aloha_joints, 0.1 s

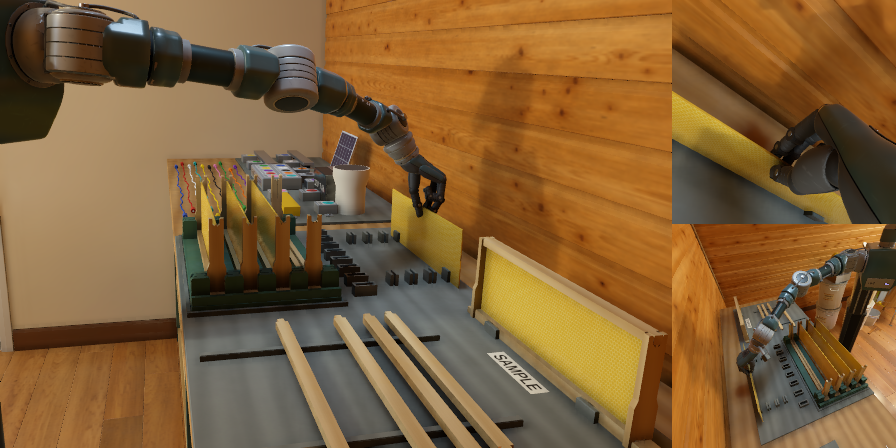R joints 83 43 -113 32 80 -45 57, 687 -555 987, 0 0 -100, 60 -80 0, 0, tips 15 38 125, 24 53 126, 6 53 126, -10 40 66, -22 39 59. Torso joints 824. Base. Camera -715 -898 1323, 90 36 -25, 38 -93 3
[1.442, 0.751, -1.977, 0.550, 1.388, -0.791, 0.992, 0.00, 0.015, 0.038, 0.125, 0.024, 0.053, 0.126, 0.006, 0.053, 0.126, -0.010, 0.040, 0.066, -0.022, 0.039, 0.059, 0.824, 0.000, 0.000, 0.000]

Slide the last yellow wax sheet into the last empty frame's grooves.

[1.454, 0.760, -1.977, 0.567, 1.381, -0.799, 0.996, 0.00, 0.017, 0.053, 0.119, 0.022, 0.047, 0.123, 0.006, 0.048, 0.122, -0.010, 0.040, 0.063, -0.021, 0.039, 0.056, 0.824, 0.000, 0.000, 0.000]
